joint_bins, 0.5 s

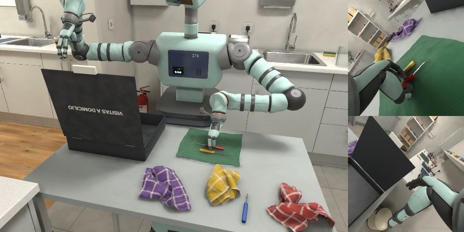R joints 15 84 46 115 -142 138 153, 348 -439 367, 0 0 -100, 100 0 0, 81, tips 13 -10 103, 18 89 104, 3 90 105. L joints 48 58 -74 140 49 -106 123, 351 147 3, 0 0 -100, -100 6 0, 4, tips 15 -26 91, 16 -49 91, 6 -37 55. Torso joints 250. Base. Camera 1305 180 598, -88 -18 -43, -20 98 1

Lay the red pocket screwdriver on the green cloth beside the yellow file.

128 128 128 128 128 128 128 255 128 128 128 128 128 128 128 128 128 128 128 128 128 128 128 128 39 127 133 128 128 121 128 128 128 130 128 128 128 128
